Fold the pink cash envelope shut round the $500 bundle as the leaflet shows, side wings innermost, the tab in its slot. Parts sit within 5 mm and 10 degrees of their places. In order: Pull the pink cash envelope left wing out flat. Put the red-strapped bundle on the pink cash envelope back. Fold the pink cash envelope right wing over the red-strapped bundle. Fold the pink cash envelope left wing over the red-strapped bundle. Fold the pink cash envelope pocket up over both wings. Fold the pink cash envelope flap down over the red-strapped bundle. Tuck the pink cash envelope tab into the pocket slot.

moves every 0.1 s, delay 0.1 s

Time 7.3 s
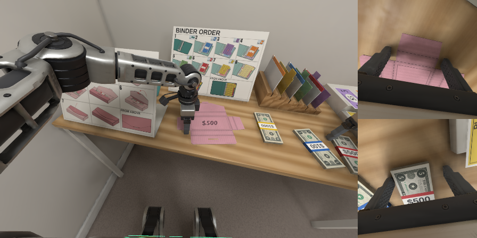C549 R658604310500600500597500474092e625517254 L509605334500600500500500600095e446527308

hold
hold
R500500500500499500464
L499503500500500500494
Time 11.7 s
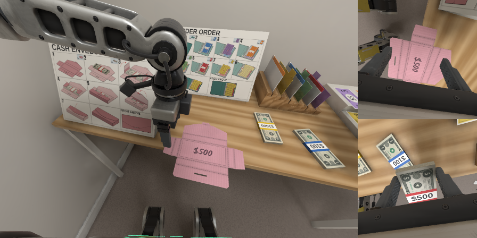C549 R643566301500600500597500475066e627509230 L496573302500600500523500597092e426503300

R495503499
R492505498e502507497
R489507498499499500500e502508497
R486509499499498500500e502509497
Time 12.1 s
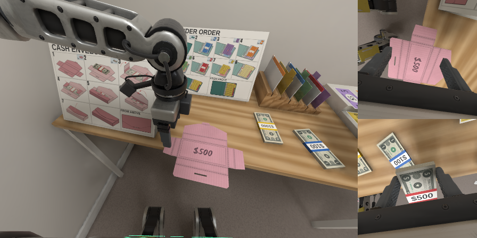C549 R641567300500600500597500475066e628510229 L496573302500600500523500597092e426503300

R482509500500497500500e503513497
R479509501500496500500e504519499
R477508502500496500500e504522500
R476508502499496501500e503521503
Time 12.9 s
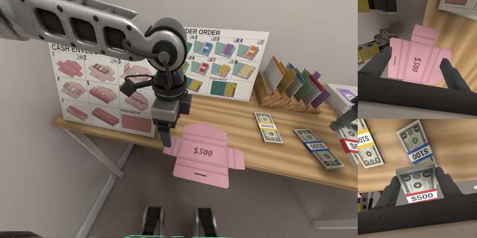C549 R622575302500600500599500486066e630525230 L496573302500600500523500597092e426503300

R466501507500491500500e499517516 Le500501500
R464499507500490501500e498515520
R460496507500488501500e498510523
R459495506499487500500e497507524
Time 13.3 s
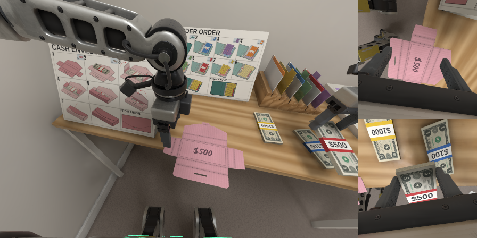C549 R608575305500600500600500500066e630532237 L496573302500600500523500597092e426503300

R460492505500487500500e495503526
R459490503500486500500e495500525
R460489501500486501500e493496526
R461487500500486501500e492494526
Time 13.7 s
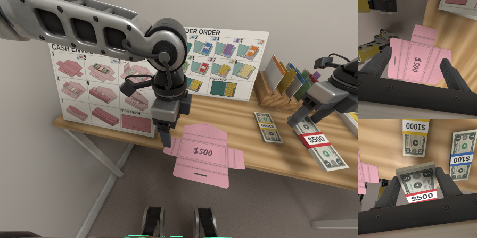C549 R590572307500600500598500520066e628534248 L496573302500600500523500597092e426503300

R463487498500485500500e493490524
R466487495500485500500e493487521
R469487493500486501500e493485517 Le501499500
R473487492499486501500e493483514
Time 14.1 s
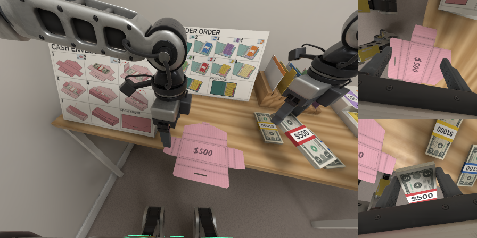C549 R574566307500600500591500541066e625530258 L496573302500600500523500597092e426503300

R477488492499487500500e493481512
R480489491500489500500e495483508
R484490490500490500500e496484505
R488492490500491500500e497485502
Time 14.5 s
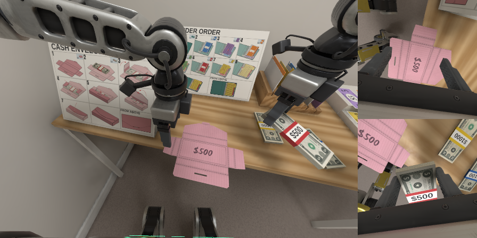C549 R564561303500600500582500558066e622522263 L496572302500600500523500597092e426503300

R491494492500493500500e498486500
R493495493500494500500e498487499
R495495494500495500500e499491499
R497496495499496500500e499493499
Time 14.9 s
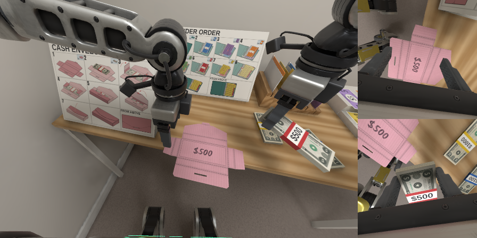C549 R559559299500600500574500567066e621516264 L496573302500600500523500597092e426503300

R498497496
R499498498500499500500
hold
R500500500
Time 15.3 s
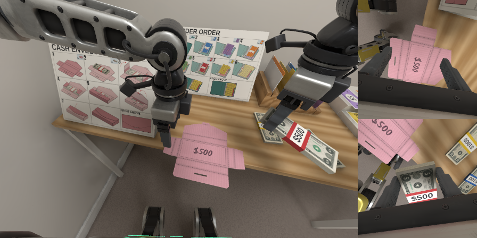C549 R558557298500600500572500570066e621514263 L496573302500600500523500597092e426503300

hold
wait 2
B500500504
B500500512
B500500522
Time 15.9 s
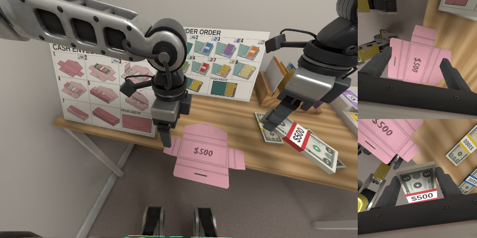C549 R558557298500600500571500570066e621514263 L496573302500600500523500597092e426503301

L499500500 B500500532
B500500541
R499500500 B500500549
B500500556
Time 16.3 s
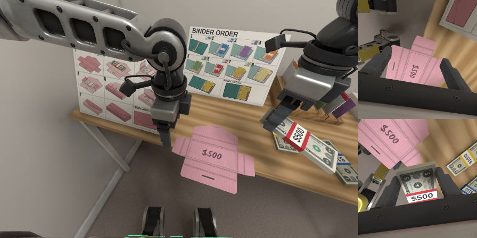C549 R558557298500600500571500570066e621514261 L496573302500600500523500597092e427503302

B501500563
R500499501 L499500500 B501500569
B500500573
R499499500 B500500576
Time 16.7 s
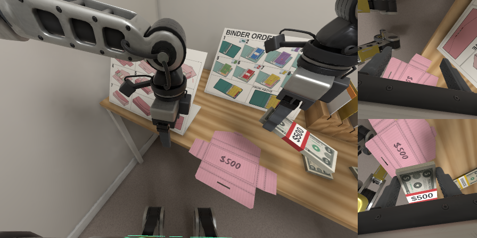C549 R558557298500600500571500570066e622514260 L496573302500600500523500597092e428503302

B500500579
R500500500 B501500580
B501500580
B500500579
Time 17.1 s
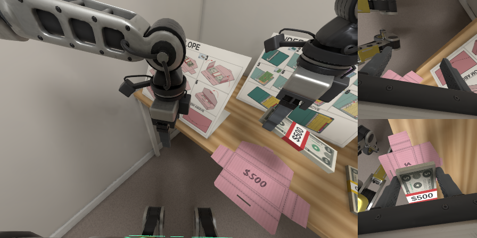C549 R558557298500600500571500570066e622514260 L496573302500600500523500597092e428503302

B500500576
B500500572
B501500568
B501500562
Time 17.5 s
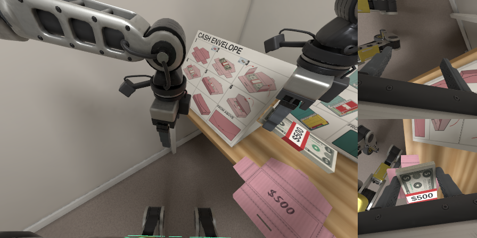C549 R558557298500600500571500570066e622514260 L496573302500600500523500597092e427503302

B500500555
B500500548
B500500540
L501500500 B500500531
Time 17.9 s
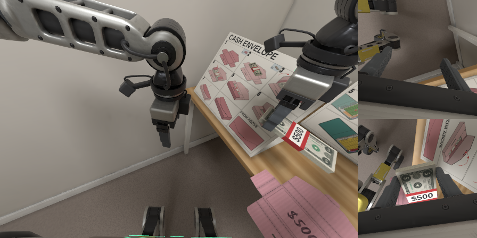C549 R558557298500600500571500570066e621514262 L496573302500600500523500597092e426503301

R501500499 B500500521
B500500512
B498500502
B490500491
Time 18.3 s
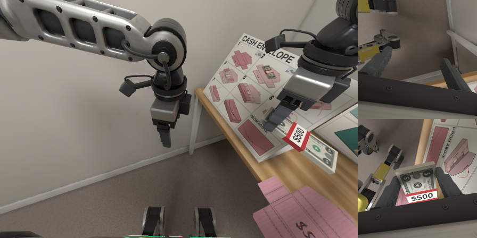C549 R558557298500600500571500570066e621514263 L496573302500600500523500597092e426503300

B478501480
B466501471
R501499498 L501499498 B455501463
B447502455
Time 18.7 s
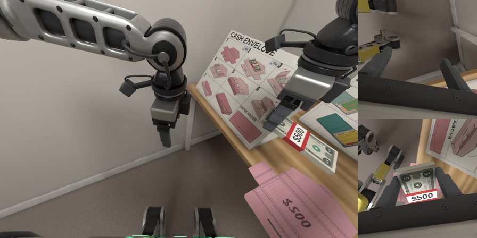C549 R558557298500600500571500570066e620514267 L496573302500600500523500597092e424503301

B441503449
B437503446
R500499499 L500500500 B436503445
B437503446
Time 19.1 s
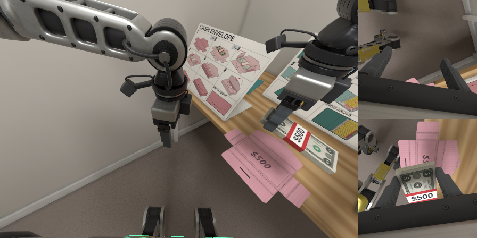C549 R558557298500600500571500570066e620514269 L496573302500600500523500597092e424503302

B441503449
B447503454
B455502461
R499500501 B465501470
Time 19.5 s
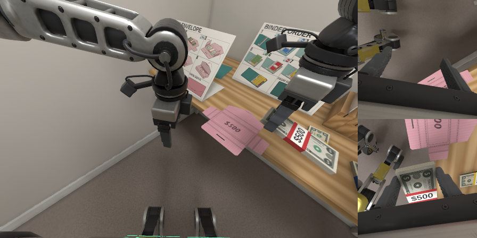C549 R558557297500600500571500570066e620514268 L496573302500600500523500597092e425503302

B476500479
L499501501 B488500489
R499500502
hold
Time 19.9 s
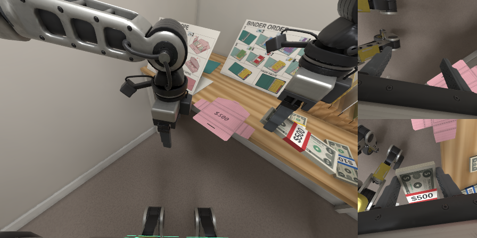C549 R558557298500600500571500570066e621514264 L496573302500600500523500597092e426503301

hold
hold
hold
hold
R499506513 L509498502504508493460
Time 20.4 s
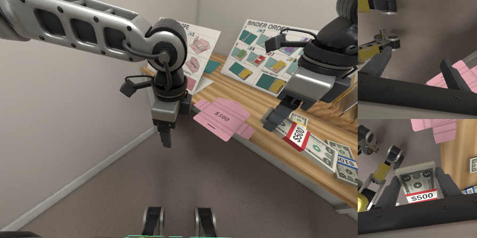C549 R558557298500600500571500570066e621514263 L496573302500600500523500597092e426503300

R497512528 L520495504509516485460
R495518540 L529494506513523478460
R494522547 L536493505516528474470
R493526549 L539494503517531472500
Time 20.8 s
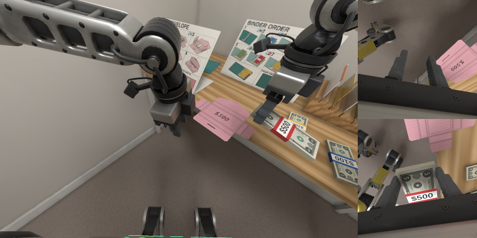C549 R557562308500600499571501570066e617515270 L504571303521597509542483589034e421506300

R493528549e479506527 L539495502518531471500
R492530548 L539497500518531471500e486532500
R492531545501501499500 L538499498517530472500
R492529535 L532501498514525477500
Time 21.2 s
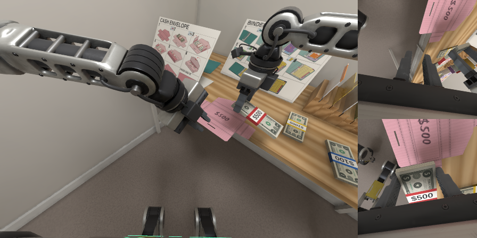C549 R554574329500600499571501570066e608518282 L521569304564576512560441554022e414518300

R493525525 L525503497511520481500e504519503
R494523520 L522503496510518483500e507511503
R494521516 L521504497509516485500e509520504
R495517510 L519505498508515486500e507542501
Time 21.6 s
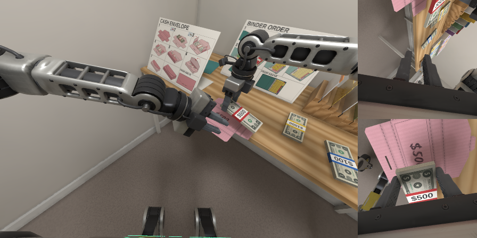C549 R551587342500600500572500569066e600524290 L533570302586551498550417522022e415528302

R496512505 L517504498509514487500e506560495
R497510504 L516505497509514487500e509563490
R497511503 L516506497508512487500
R498507502 L516507497505503489500
